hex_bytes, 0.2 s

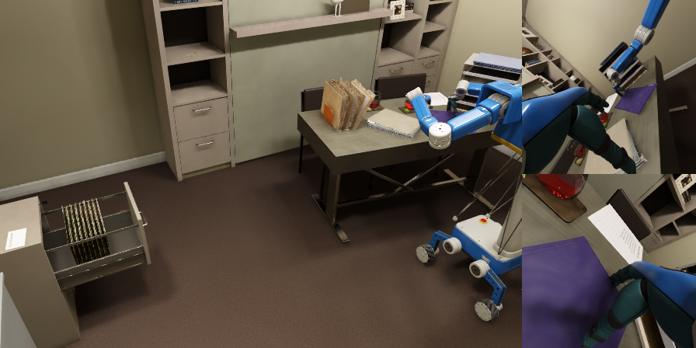R 1289 1229 2573, 17 98 -13, -2 14 99, 96, tips 15 -12 123, 21 106 124, 4 106 126. L 917 1016 2153, 23 93 29, -56 37 -74, 96, tips 15 12 123, 21 -106 124, 4 -106 125. Base. Camera 1629, 0 56 83, 100 1 0

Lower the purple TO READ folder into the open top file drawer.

7C877881D800800800000800800800800800800800800800800800800800800800000800800800800800800800800800800800800
